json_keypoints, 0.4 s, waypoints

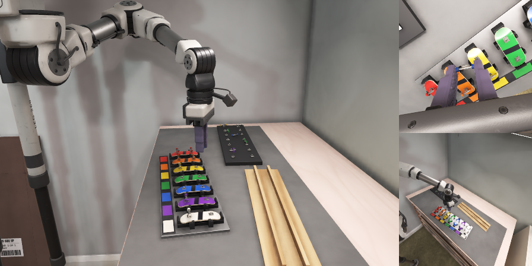R 612 -2 89, 0 0 -100, -42 -91 0, 24. Base. Camera 500 -749 375, 13 94 -31, 99 -15 -2
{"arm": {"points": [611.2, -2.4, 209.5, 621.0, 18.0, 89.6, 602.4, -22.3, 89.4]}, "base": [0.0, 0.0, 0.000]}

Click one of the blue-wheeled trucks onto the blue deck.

{"arm": {"points": [561.4, -101.9, 205.4, 562.8, -91.5, 85.4, 559.8, -111.8, 85.4]}, "base": [-0.1, -0.2, 0.000]}
